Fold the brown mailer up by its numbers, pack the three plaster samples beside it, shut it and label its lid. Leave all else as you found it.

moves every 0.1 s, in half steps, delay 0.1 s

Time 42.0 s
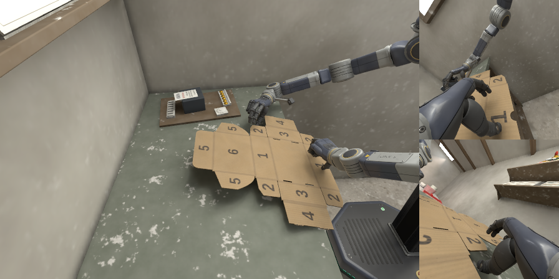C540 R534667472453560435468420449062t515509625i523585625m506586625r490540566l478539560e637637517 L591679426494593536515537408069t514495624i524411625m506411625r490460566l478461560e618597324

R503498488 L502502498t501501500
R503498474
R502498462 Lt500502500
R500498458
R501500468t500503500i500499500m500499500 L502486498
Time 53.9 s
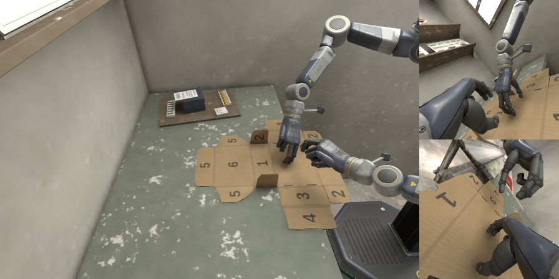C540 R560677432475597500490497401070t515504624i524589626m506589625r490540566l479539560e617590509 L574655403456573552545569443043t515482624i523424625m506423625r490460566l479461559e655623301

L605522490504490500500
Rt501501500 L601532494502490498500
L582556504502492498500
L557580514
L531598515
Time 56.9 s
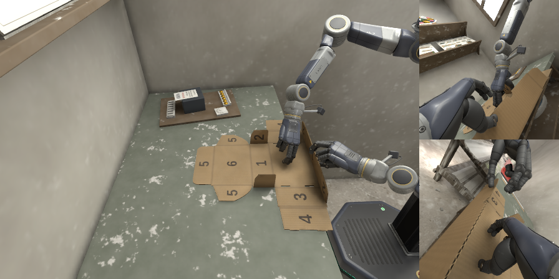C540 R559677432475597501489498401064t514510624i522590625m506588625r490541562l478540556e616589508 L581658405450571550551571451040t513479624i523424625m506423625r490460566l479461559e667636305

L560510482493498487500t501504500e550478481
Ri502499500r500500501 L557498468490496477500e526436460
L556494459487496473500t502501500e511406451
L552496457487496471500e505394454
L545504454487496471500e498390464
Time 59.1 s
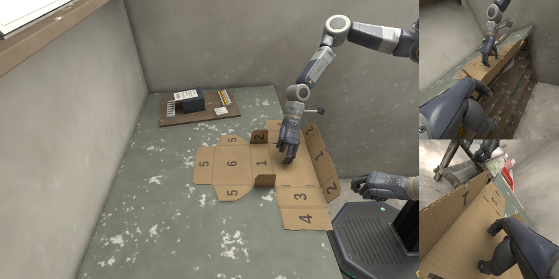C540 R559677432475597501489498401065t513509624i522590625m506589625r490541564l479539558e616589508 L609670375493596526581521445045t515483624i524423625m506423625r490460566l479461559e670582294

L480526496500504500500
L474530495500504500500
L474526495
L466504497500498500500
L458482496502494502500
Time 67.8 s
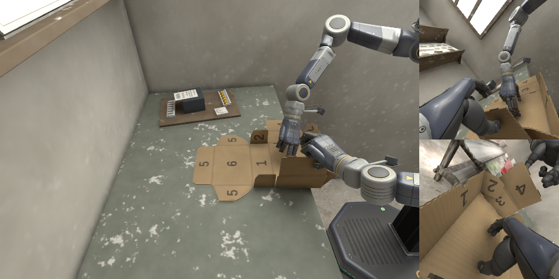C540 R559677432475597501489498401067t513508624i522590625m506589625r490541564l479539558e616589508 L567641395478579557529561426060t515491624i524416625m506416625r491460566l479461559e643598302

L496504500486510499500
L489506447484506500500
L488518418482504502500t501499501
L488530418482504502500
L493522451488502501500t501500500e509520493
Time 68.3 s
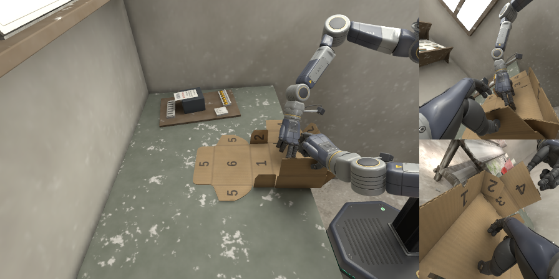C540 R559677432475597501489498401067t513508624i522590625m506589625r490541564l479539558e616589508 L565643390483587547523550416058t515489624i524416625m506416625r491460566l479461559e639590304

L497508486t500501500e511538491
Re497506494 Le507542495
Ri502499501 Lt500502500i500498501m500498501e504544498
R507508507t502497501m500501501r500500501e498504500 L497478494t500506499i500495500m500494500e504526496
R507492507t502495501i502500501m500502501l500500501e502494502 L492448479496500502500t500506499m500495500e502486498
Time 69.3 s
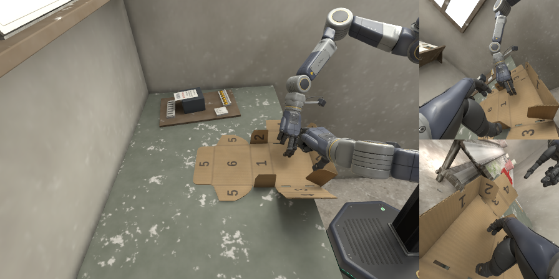C540 R561669436476597502490500401076t515501624i524592625m506592625r490540565l479539559e619583512 L561631386482593533517536408070t515496624i524411626m506411625r491460566l479461559e638587306

R528460541480516498500t500512500i500487500m500488500 L495530590469514509500
R538462546472520499500t500511500i500494500m500489500 L498548582473512509500
R541464548470522499500t500503500i500495500m500495500 L501564572477510508500
R542466546470522499500t500503500m500497500 L501580554481508504500
R540466544470522499500t500499500i500499500m500499500 L500590538488506503500
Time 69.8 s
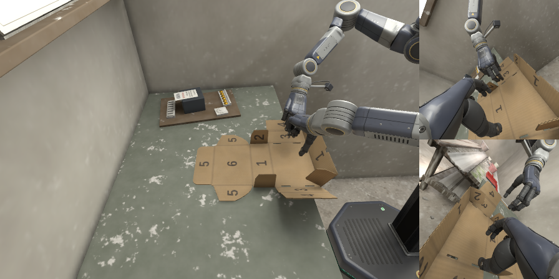C540 R568657447476596488476482405051t515514625i524580625m506578625r490540565l479539559e634581528 L560642408479597510503511401070t515496624i524411626m506411625r491460566l479461559e622578323

R542472540472524497500t501511499i500495500m500494499r500500499l500500499 L501594530492504503500
R548478539474526495500t500501500i500499500m500499500r500500501l500500501 L501594528492504503500
R555486538479528494500t500501500m500501500l500500501 L501592526494504503500
R561494536480530494500 L502588522494504503500
R565502533483532492500t500499500i500501500 L503574514
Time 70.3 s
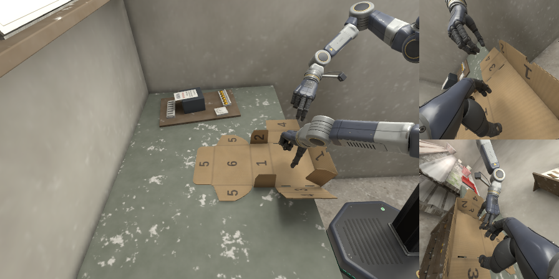C540 R580650458473592471454461420044t515517624i524576625m506576625r490540566l479539560e658587543 L559667417477597502499502400070t515496624i524411626m506411625r491460566l479461559e613587334

R565506531485532490500 L504554504
R567512529487532491500 L502530498
R568518525489530489500
R563538518494526481500
R560562508503522474500
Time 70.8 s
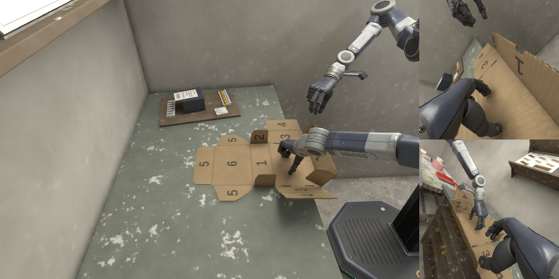C540 R598652466471589466430456444046t515517624i524577625m506577625r490540566l479539560e683588547 L560677419476597503498502400070t515496624i522411625m506411625r491460566l479461559e611595337

R557576498509516469500 Li502499500
R553580491511512467500 Lt500499500i502498500
R535558493508506477500
R514524497 Lt500499501i502498501
R502504500502500498500 Li502498501
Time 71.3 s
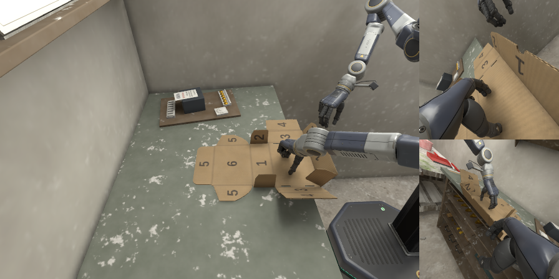C540 R613670466489596474414478454046t515517624i524577625m506577625r490540566l479539560e673581545 L559677419476597503498502400070t515496624i523411625m506411625r491460566l479461559e611595337

hold
Lt499499500i502497501
hold
hold
Lt500499500
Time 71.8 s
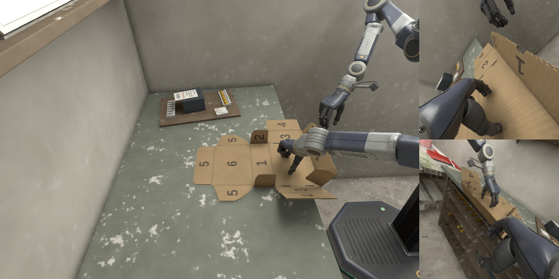C540 R614671467490596475414479454046t515517624i524577625m506577625r490540566l479539560e672580545 L559677419476597503498503400069t515496625i524412626m506411625r491460566l479461559e611595337

R498500498 Li502497500
Re490494497 Li502496500
hold
hold
R488526499 Li502496499
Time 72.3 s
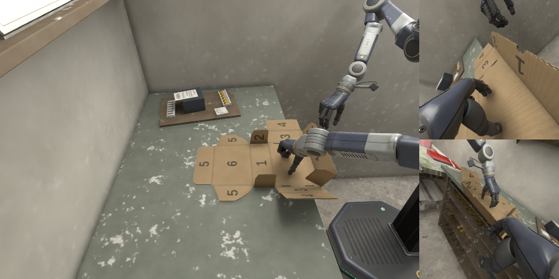C540 R614671466490596475414479454046t515517624i524577625m506577625r490540566l479539560e671580545 L559677419476597503498503400069t515495625i524411626m506411625r491460566l479461559e611595337

R476548498
R465524505498504500500
R459486512496508500500
R457470512496512502500
R455470506496514502500
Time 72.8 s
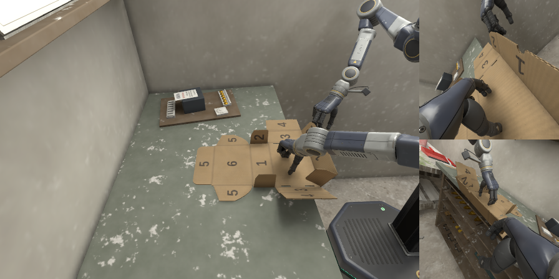C540 R607675467489596474412478457046t515517624i524577625m506577625r490540566l479539560e667585545 L559677419476597502498502400070t515496625i524411625m506411625r491460566l479461559e611595337

R452472497496516502500 Lt499500499
R451474487496520502500t500502500i500499500l500500499 Li501496501
R454476477496522502500t500501500
R459480472496524502500e444492478
R466482462498524502500m500501501e446512481 Lt500500501
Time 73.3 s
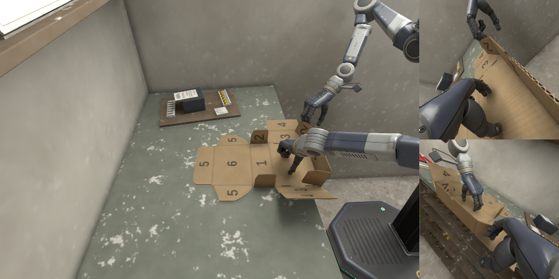C540 R595668466484595472407476471044t515517624i524577625m506576625r490540566l478539560e657579541 L559677419476597503498503400070t515496624i524411625m506411625r491460566l479461559e611595337

R474486453500526502500e438524478
R485492446504526504500t500507499i500498499m500497499r500500499e423530466 Lt501500501
R494498443508524505500t501515497i500493499m500493498r500500497l501501498e412534451
R502502444509518509500t502527493i499488498m500487496e419548448
R507508446509514515500t503535486i499482496m499482494r500500497l501500497e427568445
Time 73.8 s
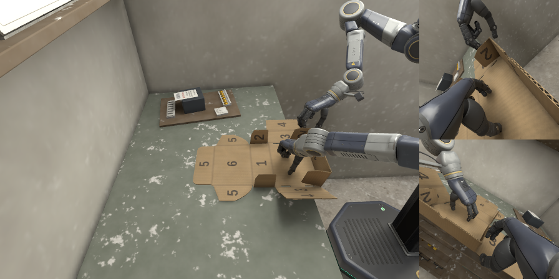C540 R588664453475594479404473495033t516524623i523571624m506574624r490541565l479539559e638585532 L559677419476597503498503400070t514496625i524411626m506411625r491460566l479461559e611595337

R511512449506510523500t504530487i499484496m499484495r500500497l500500498e437578446 Le495502510
R510514455506506525500t504522491i498483495m500488497l500500498e447576443
R509510467502500516500t504514495i498484494r499500497l500500498
Rt504515494i498482494m500491497l500501498 Li502493499
Rt504519491i499480492m499488495r500500497l500501498 Li503491499
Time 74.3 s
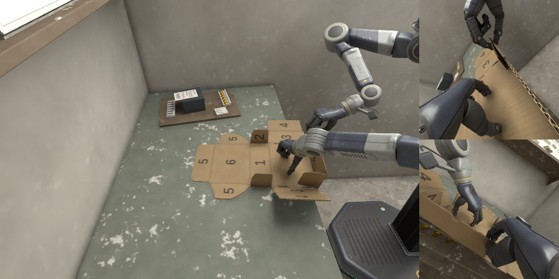C540 R589666444457590487410457503000t515546618i522562624m506558621r490540561l479540555e624601520 L559677419476597503498503400068t515496625i522414626m506411625r491460566l479461559e611595337

Rt504520490m499488495r500501497l500501498 Lt502500499
Rt505522489i498483494m500489496l500501498 Li504490500
Rt504520490i497485495m500491497r500501498l500501498
Rt503517492i498486495m500493497r500501499 Lt501500500i505490500
Rt503513495i500488496m500494498 Lt500500501i505490499
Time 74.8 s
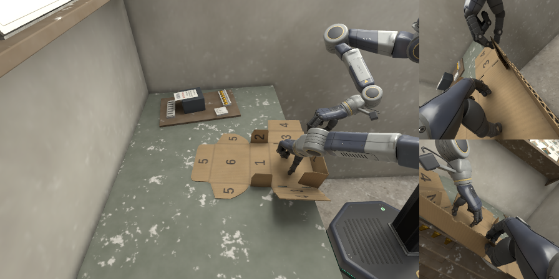C540 R590666444457589487410457503000t515545619i522560624m506557622r490541557l478541552e624601520 L559677419476597503498502400069t516496624i522413625m506411625r491460566l479461559e611595337

Rt502509497i500492498m500496499 Li505489499
Rt501503499i499497499m500499500 Lt499500500
Rt500500499i499501500m500501500 Lt499500500
Rt500499499i499502500m500502500
Rt500499500i500503500m500503500
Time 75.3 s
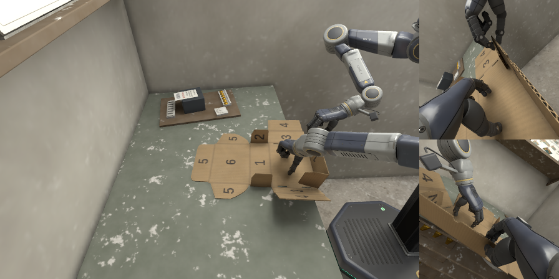C540 R590666442457590487410457502003t514542620i522562625m506558623r490542556l478542551e624602519 L559677419476597502499502400069t516495624i524410625m506411625r491460566l479461559e611595337

Rt500498500i500504500m500504500
Rt501483503i501513500m500512501r500500503l500499504
Rt501477504i501514500m500512502r500499504l500499503 Li504492500
Rt501477503i502513500m500509502r500498507l501498506 Lt499502500
Rt500491501i502508500m500504501r500499505
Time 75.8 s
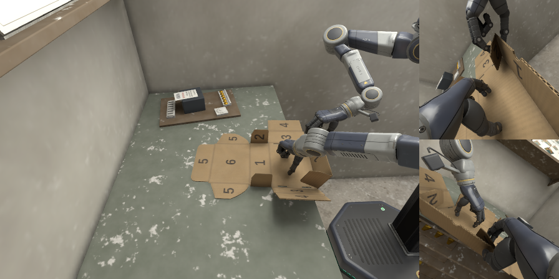C540 R590667442458590487410457501031t515527623i523575625m506570624r490541559l478541554e623602519 L559677418476597502499502400069t515495624i524410625m506411625r491460566l479461559e611595337

R500496502t500497501i502507500m500505501r500500504l500500503 Li504493500
R504478504t500493500i500508500m500511500r500500502l500500502 Lt499502500
R505456507t500493500i499504500m500510500r500500502
R505446509i499501500e509460513 Lt500499500i502493499m500501500
R505450509i500498500e511462513 Lt501491500i501500500m500504500r499500499l500499499e493500513
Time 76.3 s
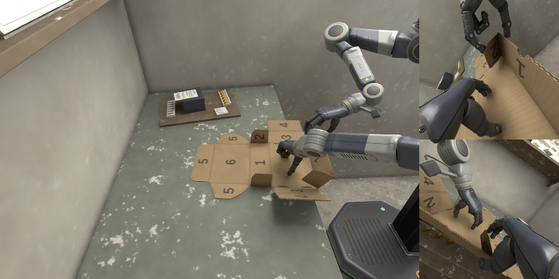C540 R590662442458590487410457501059t515512624i524588625m506582625r490540565l478539559e625599521 L559677418476597503498503400071t514497624i524410626m506411625r491460566l479461559e611595336

R504470504i500497500e518506522 Lt502482499i500505500m500508499r500500497l501500498
Re529560529 Lt502477499i500509500m500509499r500500497l501500497
R500500502e535582528 Lt502487500m500504500r500500497l501500497
Rl500500501e538580522 Lt502498500i501505500m500498500r500500497
Re543584516 Lt502505500i501502500m500495500r500500497l500500498
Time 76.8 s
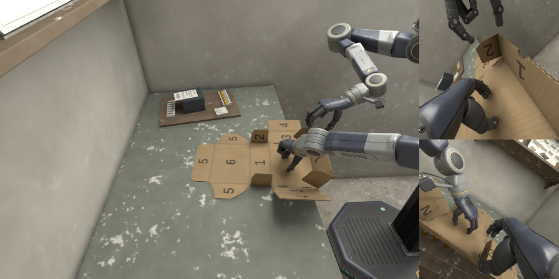C540 R591655443458590486409458501060t515510624i524585625m506584625r490540566l478539559e631605527 L559677419476597503498503400049t514481624i522413625m506420624r490460563l479461556e611595337

Re545584510 Lt502507500i501501500m500495500r500500497l500500498
Re546582503 Lt502508501i502499501r500499498l500499498
Re549582497 Lt502509501m500497501l500499499
Re551580489 Lt502509501i502498501r499499501l500499501
Re554578483 L503522492494500499500r499499502l500500502
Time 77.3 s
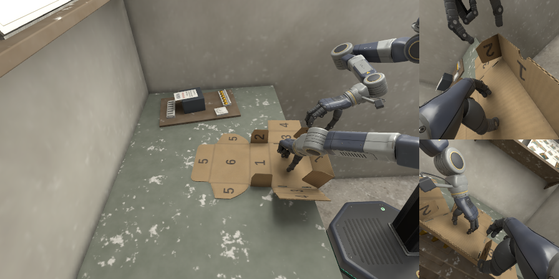C540 R591655443458590487409457501060t515510624i524585625m506584625r490540566l478539560e643627528 L559677420476597503498502400057t514486624i522414625m506414625r491460559l479460553e611595337

Re555574477 Lt501507500m500499500r500500503l500500503
Re555572471
Re554570465 Li502498500r500500502l501501502
R498500500e554566459
Re555560453 Lr500500501
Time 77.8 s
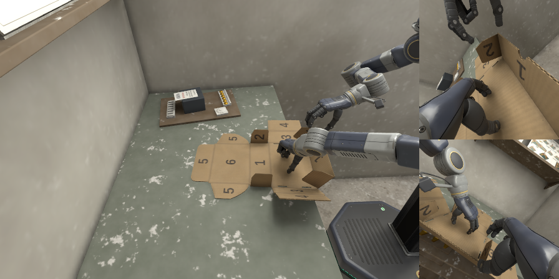C540 R591655443458590486410457501060t515510624i524585625m506584625r490540566l478539560e658647521 L559677419476597503498503400063t513490624i522413625m506412625r490459563l479460557e611595337

Re555556447 Lt502504500r500500501l500500501
Re556552443
Re554546439 Lr500500501
Re551540435
R494500501502496500500t500507500i500494500m500494500e538530445
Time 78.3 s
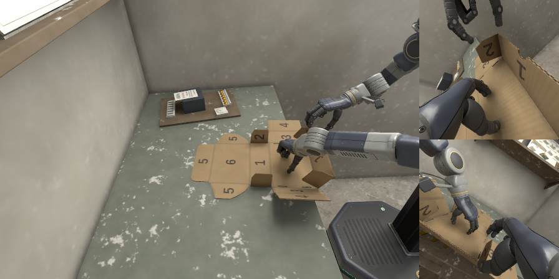C540 R591655443458590486410457501060t515510624i524585625m506584625r490540566l478539560e672662506 L559677419476597503498502400063t514490624i522413625m506412625r490459564l479461558e611595337

R477496510508482499500t500513500i500488500m500488500e503506488
R462492518512470497500t500512500i500488500m500488500e464480537
R456490522512466497500t500501500i500499500m500499500e445460567
R454488520512466497500t501512498i500495499m500495499r500500498l501500498
R456488520514466497500t500502500i500496500m500496500r499500500l501500500
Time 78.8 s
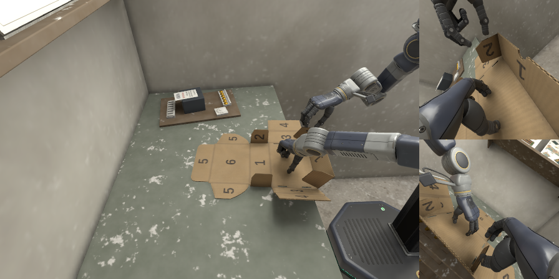C540 R584654446462591486410460481038t515521624i524573625m506573625r490540566l478539560e670661508 L559677419476597503498502400063t514491624i522413625m506412625r490459564l479461558e611595337

R456488518514464497500t500502500i500496500
R456488518512464497500t500503500i500499500m500498500r500500501
R456490518512466497500t502520495i499492498m500491497r500500498l500500498
R456492516512466497500t500499500i500500501m500499500r501500500l500499500
R456494514512466497500i500501501m500503501r500500501l500500501
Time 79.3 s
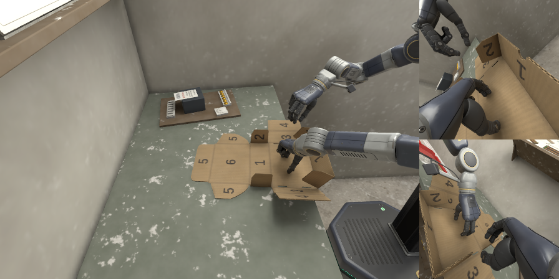C540 R572650452469594487421467448021t516531623i523568624m506567624r490540565l479539559e656644524 L559677419476597503498502400063t514491624i522413625m506412625r490459564l479461558e611595337

R455498512512466497500t499489503l500500501
R453500507514466497500
R453502503514464497500
R454504501514464497500t500502500
R454506499514466497500t501510498i500496499m500496499r500500499l500500499
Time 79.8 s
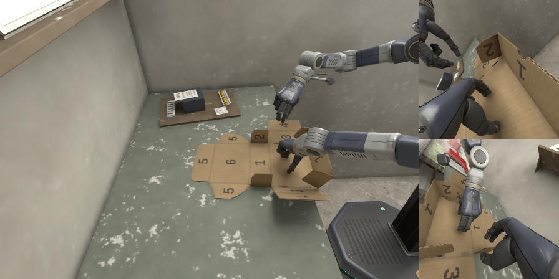C540 R559650455475596490442477422030t515525625i523569625m506569625r490540566l478539560e643630527 L559677419476597503498502400063t514491624i522413625m506412625r490459564l479461558e611595337

R454506499514466497500t500502500i500499500m500499500r500500499l501500500
R454508499514466497500t500509498i500496499m500496499r500500499l501500499
R452510497514466497500t499499500i500501500m500501500r500500501l501500500e442462456
R452510497514464497500t500497501i500500501m500499501e441456450
R454516499512466497500t500499501i500498501m500497501
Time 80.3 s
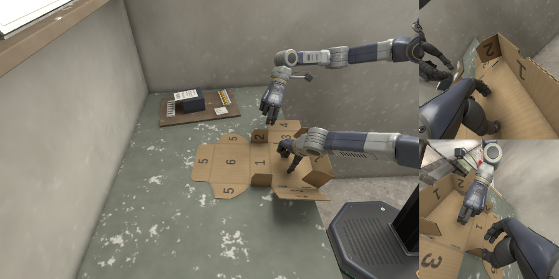C540 R547652455481598496470490405018t515533623i523566625m506566624r490540566l479539559e627620518 L559677419476597503498502400063t514491624i522413625m506412625r490459564l479461558e611595337

R460534498512470497500i500496500
R468550499510478499500t500506499m500498499r500500499
R482558500506488501500t499500500m500499500
R496554502t500506498i500497499m500497499
R500532502t501513496i499493498m500493498r500500497l500500498
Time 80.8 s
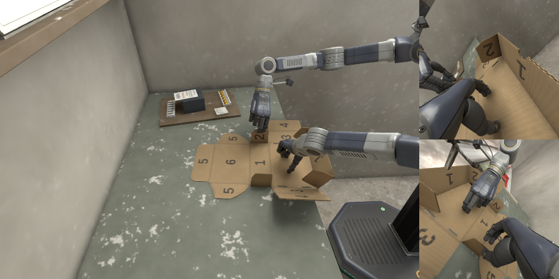C540 R537660454483599501493499400016t515533624i523563625m506564625r490540566l479539559e617616503 L559677419476597503498502400063t514491624i522413625m506412625r490459564l479461558e611595337

R500510502t502517495i499492498m500492497l500500497
Rt500493502i501502501m500502501r500500501l500500501
Rt499491503i501504501m500503502
Rt501508497i499496499m500496499r500501501l500500501
Rt503528487i498486495m499486493r500500497l500500497
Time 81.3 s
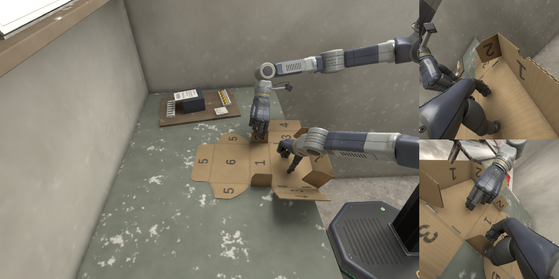C540 R537666454483598501494500400010t515536623i524561625m506560625r490540565l479539559e617618503 L559677419476597503498502400063t514491624i522413625m506412625r490459564l479461558e611595337

Rt500497501i500502501m500501501r500500499l500500499
Rt500499501i500500501m500499500r500500501l500500501
Rt502514494i499492497m500492497r500501500l500501500
Rt504531483i497483493m499484492r500500497l501501497
Rt504532481i497484492m499484491r500500497l501501497
